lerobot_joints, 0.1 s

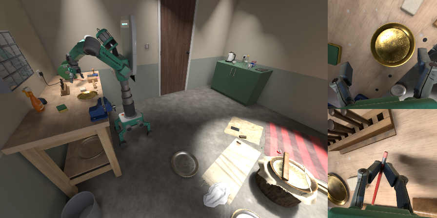R joints 140 34 27 108 -55 -32 68, 550 -260 990, 31 26 -91, -40 -84 -37, 8. L joints 140 23 53 109 -54 -56 21, 466 104 1070, 15 -14 -98, -69 -73 0, 116. Torso joints 290. Base. Camera 301 1504 1515, -42 -71 -57, -86 50 1
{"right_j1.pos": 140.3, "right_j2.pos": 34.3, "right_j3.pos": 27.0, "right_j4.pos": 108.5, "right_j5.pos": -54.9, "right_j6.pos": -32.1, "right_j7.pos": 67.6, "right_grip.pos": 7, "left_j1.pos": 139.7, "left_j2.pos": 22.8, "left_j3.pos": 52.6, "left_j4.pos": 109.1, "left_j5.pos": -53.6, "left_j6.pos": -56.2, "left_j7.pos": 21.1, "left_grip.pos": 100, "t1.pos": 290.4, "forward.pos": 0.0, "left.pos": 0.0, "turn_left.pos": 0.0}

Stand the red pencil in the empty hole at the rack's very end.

{"right_j1.pos": 144.9, "right_j2.pos": 38.1, "right_j3.pos": 23.4, "right_j4.pos": 114.0, "right_j5.pos": -64.7, "right_j6.pos": -18.7, "right_j7.pos": 65.0, "right_grip.pos": 0, "left_j1.pos": 139.7, "left_j2.pos": 22.8, "left_j3.pos": 52.6, "left_j4.pos": 109.0, "left_j5.pos": -53.6, "left_j6.pos": -56.4, "left_j7.pos": 21.1, "left_grip.pos": 100, "t1.pos": 289.4, "forward.pos": -0.1, "left.pos": -0.1, "turn_left.pos": 0.0}
